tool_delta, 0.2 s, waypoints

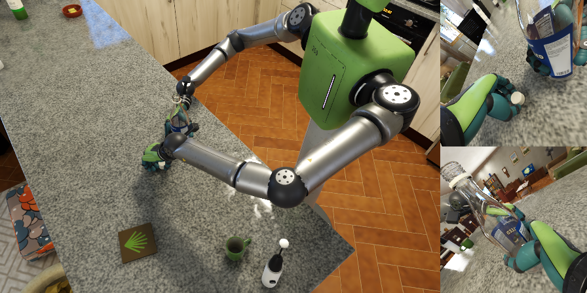R -124 821 727, 49 32 -81, -86 -2 -52, 33, tips 19 22 122, 22 70 123, 4 71 124, -12 78 121, -27 84 109. L -196 857 631, 0 100 0, 82 0 -57, 19, tips 15 -32 124, 21 -71 125, 4 -61 125, -12 -61 121, -27 -63 109. Camera 1778, 0 77 64, 100 0 0

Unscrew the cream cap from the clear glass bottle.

R494499502500500501485t500541485i498478494m500491497r500492499l500495501 L500500504500500500485t501487496i499512497m500502499r500500500l500500500
